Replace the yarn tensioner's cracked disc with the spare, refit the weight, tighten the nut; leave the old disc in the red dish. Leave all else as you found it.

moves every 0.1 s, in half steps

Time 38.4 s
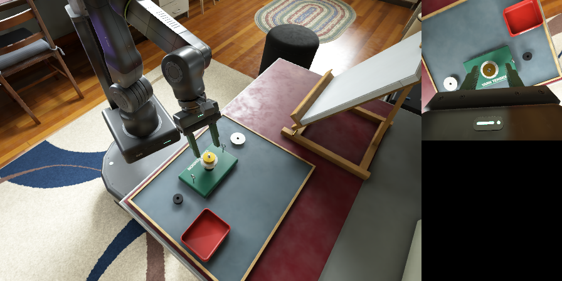C552 R499636346525590464418500443054e426542424

R507526509495496497500
hold
R500504500
hold
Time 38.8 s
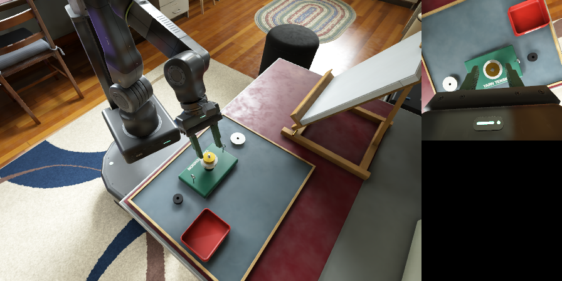C552 R500639347527589463419500442054e427542423

hold
hold
R500502498
hold
R500504498
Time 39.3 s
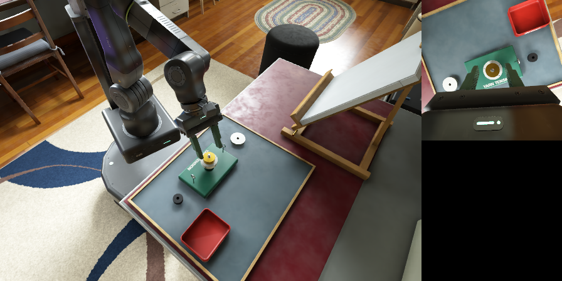C552 R500639346527589463419500442054e427542423

hold
hold
hold
R500522502
R500542502
